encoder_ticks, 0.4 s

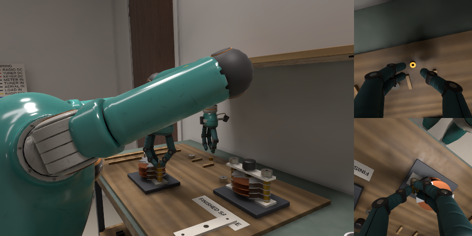R joints 131 56 -79 125 111 -81 -28, 353 -43 99, -2 4 -100, -57 82 4, 3, tips 0 -10 145, 12 9 146, -12 13 146. L joints 114 36 -64 54 -95 100 -62, 646 95 65, 0 0 -100, -25 -97 0, 29, tips 0 24 146, 12 -22 146, -12 -22 146. Torso joints 382. Base. Camera 40 -736 346, 47 87 -15, 87 -48 -4
3544,2685,1146,3474,3312,1121,1732,3,0,-10,145,12,9,146,-12,13,146,3350,2463,1321,2663,973,3183,1341,29,0,24,146,12,-22,146,-12,-22,146,382,0,0,2048

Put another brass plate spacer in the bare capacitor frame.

3543,2686,1147,3473,3312,1121,1732,0,0,-2,141,12,5,144,-12,6,144,3328,2457,1317,2664,969,3163,1335,20,0,19,146,12,-18,147,-12,-18,147,382,0,0,2048
